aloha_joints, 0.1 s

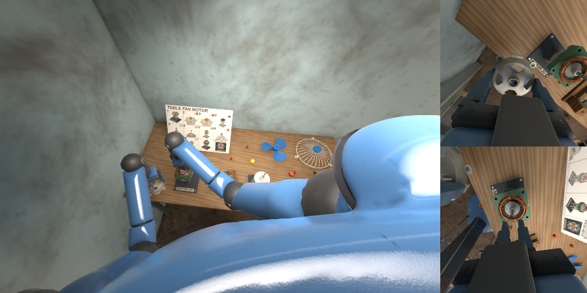R joints -30 21 85 0 -106 -30, 495 22 1010, 0 1 -100, 87 -50 -1, 21. L joints -4 5 104 0 -109 8, 461 189 996, 0 0 -100, 7 -100 0, 84. Torso joints 845. Base. Camera 96 -23 1757, 50 -19 -84, -35 -94 0
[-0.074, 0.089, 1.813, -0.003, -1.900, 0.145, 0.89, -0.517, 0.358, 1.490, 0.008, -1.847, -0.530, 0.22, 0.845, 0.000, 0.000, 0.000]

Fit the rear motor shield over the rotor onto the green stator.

[-0.192, 0.161, 1.808, 0.001, -1.967, 0.082, 0.78, -0.472, 0.253, 1.581, 0.007, -1.834, -0.518, 0.38, 0.845, 0.000, 0.000, 0.000]
